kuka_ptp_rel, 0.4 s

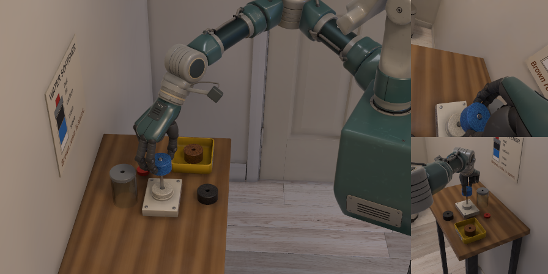R joints 108 25 -105 99 108 -44 -7, 518 101 117, -1 0 -100, 25 97 0, 41, tips 16 19 124, 24 74 126, 6 75 125, -10 43 56, -22 42 51. Torso joints 634. Base. Camera -75 1007 985, 38 -71 -60, -88 -47 0

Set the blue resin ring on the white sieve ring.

PTP_REL {A1 -3.27, A2 -0.57, A3 -3.45, A4 0.36, A5 -4.01, A6 4.67, A7 0.76}
GRIP(25.6)
SET_torso({t1 1.1})
